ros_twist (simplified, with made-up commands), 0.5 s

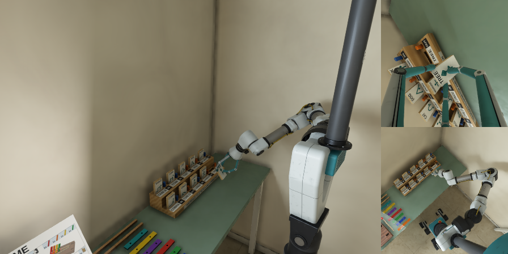R 578 -292 96, 53 4 -85, -57 75 -32, 44, tips 0 -34 199, 13 7 195, -30 21 199. Base. Camera -147 762 847, 64 -68 -35, -73 -68 0

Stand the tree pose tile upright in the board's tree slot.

twist: {linear: {x: 0.137, y: -0.058, z: 0.007}, angular: {x: 0.09, y: -0.73, z: 0.04}}
gripper: {position: 0.029}
thumb: {thumb_x: 0.000, thumb_y: 0.000, thumb_z: 0.000}
index: {index_x: 0.000, index_y: 0.000, index_z: 0.000}
middle: {middle_x: 0.000, middle_y: 0.000, middle_z: 0.000}
cmd_vel: {linear: {x: 0.000, y: 0.000}, angular: {z: 0.000}}
